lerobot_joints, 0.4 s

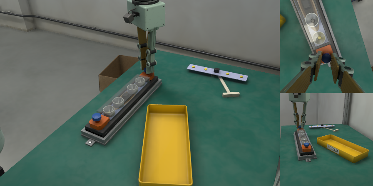R joints 45 42 114 0 23 165, 526 -489 91, 0 0 -100, 49 87 0, 25. Torso joints 166. Camera -242 -914 578, 70 42 -57, 49 -87 -4
{"j1.pos": 44.6, "j2.pos": 42.4, "j3.pos": 114.4, "j4.pos": 0.0, "j5.pos": 23.4, "j6.pos": 165.0, "grip.pos": 14, "t1.pos": 166.3}

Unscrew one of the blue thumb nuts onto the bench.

{"j1.pos": 44.6, "j2.pos": 42.4, "j3.pos": 114.4, "j4.pos": -0.2, "j5.pos": 23.3, "j6.pos": 135.4, "grip.pos": 9, "t1.pos": 166.3}
